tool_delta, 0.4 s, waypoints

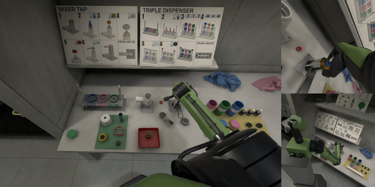R 239 668 486, 37 93 2, -4 -1 100, 28, tips 15 17 125, 15 77 125, 7 44 71, -10 40 64. Base. Head -25 53. Camera 787, 0 80 60, 100 0 0

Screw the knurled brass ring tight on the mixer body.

R502498501450457423501t500500500i500501500m500500503r500500502 B500500500
